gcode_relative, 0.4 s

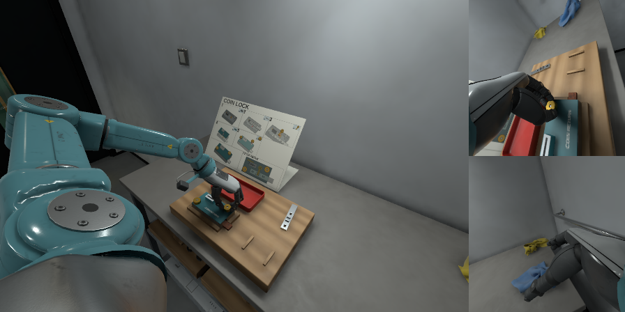R 425 -269 226, 36 77 -53, 92 -38 6, 96, tips 15 -12 123, 21 106 124, 4 106 125. L 361 446 87, -1 1 -100, -82 58 1, 16, tips 15 -32 124, 24 -63 125, 6 -63 124. Base. Head 55 34. Camera 124 72 569, 48 68 -55, 82 -58 0

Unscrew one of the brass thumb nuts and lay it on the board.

T2 G91 G1 X0.3 Y-0.8 Z1.0 A-0.3 B0.0 C7.6 S2.1
T2 M100 (thumb) -0.8 4.9 2.1
T2 M100 (index) 0.6 -2.7 0.8
T2 M100 (middle) 0.5 -1.7 1.1
